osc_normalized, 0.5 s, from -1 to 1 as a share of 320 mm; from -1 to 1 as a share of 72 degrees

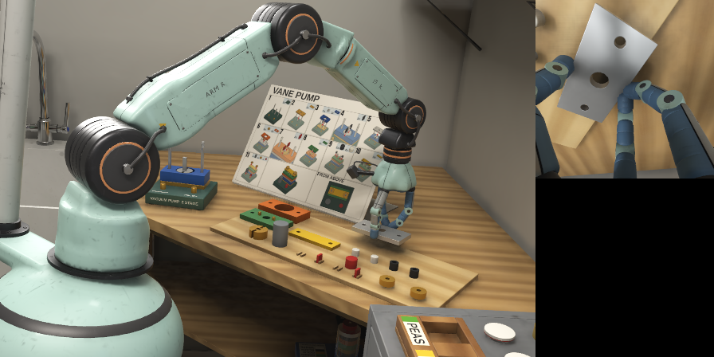R 574 -198 53, 1 -1 -100, 100 1 1, 35, tips 0 -64 146, 5 4 146, -5 4 146. Base. Camera -626 -762 558, 76 57 -31, 62 -78 7

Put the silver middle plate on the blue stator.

[-0.052, 0.389, 0.182, 0.003, 0.000, 0.086, 0.44, 0.000, 0.000, 0.000, 0.000, 0.000, 0.000, 0.000, 0.000, 0.000, 0.000, 0.000, 0.000]
